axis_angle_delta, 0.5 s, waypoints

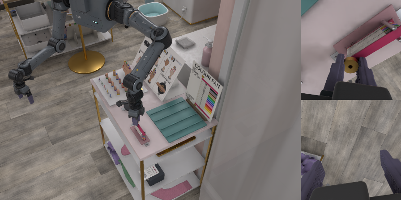R 526 -261 697, 0 0 -100, 0 -100 0, 94. L 428 560 854, -1 0 -100, 97 22 -1, 23. Base. Camera 1297 1163 2097, -60 -36 -71, -51 86 0

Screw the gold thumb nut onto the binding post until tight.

right position: 0.0 0.0 0.0
left position: 0.1 0.0 0.0; rotation: 0.02 -0.04 -1.00 5.1; gripper: 3.4
base: 0.0 0.0 0.0
